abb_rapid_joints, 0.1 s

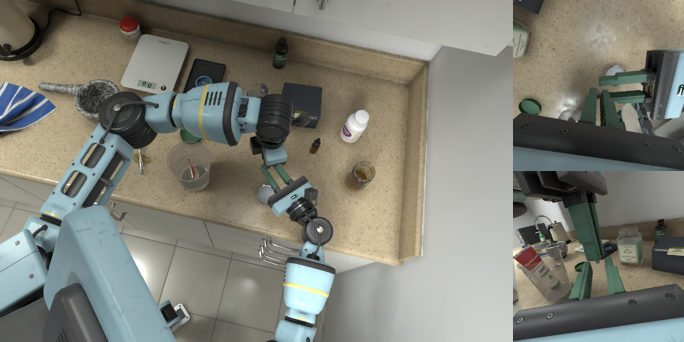R joints 81 -12 -53 42 -52 48 -86, 574 240 126, -1 100 0, 100 1 0, 22. L joints 116 38 -84 79 93 -100 -156, 574 254 152, 0 -1 -100, -30 -95 1, 8. Torso joints 453. Base. Camera 323 0 962, 24 28 -93, 84 -55 5
T_ROB_R: MoveAbsJ [81.4,-11.5,-53.3,42.1,-52.2,48.2,-86.5], vmax, fine, tool0;
T_ROB_R: g_MoveTo 21.7;
T_ROB_L: MoveAbsJ [115.9,37.9,-83.6,78.8,92.6,-99.7,-156.4], vmax, fine, tool0;
T_ROB_L: g_MoveTo 7.9;
Set_torso [453.5];
Set_base [0.0,0.0,0.0];

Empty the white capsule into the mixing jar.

T_ROB_R: MoveAbsJ [82.2,-13.6,-52.8,39.1,-52.0,48.4,-87.7], vmax, fine, tool0;
T_ROB_L: g_MoveTo 5.9;
Set_base [0.1,-0.1,0.0];
